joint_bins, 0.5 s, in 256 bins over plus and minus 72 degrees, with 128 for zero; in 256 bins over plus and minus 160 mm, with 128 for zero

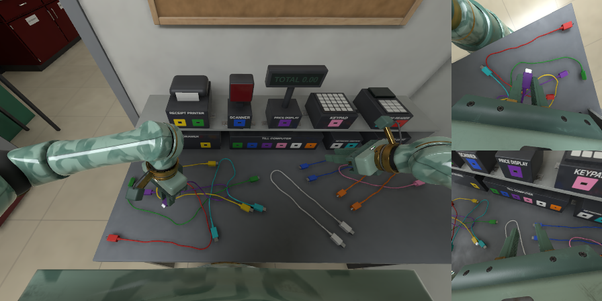R joints -10 75 -3 124 78 -47 15, 428 -332 196, 58 36 -73, 53 -85 1, 35. L joints 63 38 -79 123 123 -133 -86, 305 164 158, -18 15 -97, 62 78 0, 18. Torso joints 399. Base. Head 0 53. Camera 120 0 628, 60 0 -80, 0 -100 0

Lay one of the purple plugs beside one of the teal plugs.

128 128 128 128 128 128 128 80 145 101 121 116 140 148 185 1 128 128 128 128 128 128
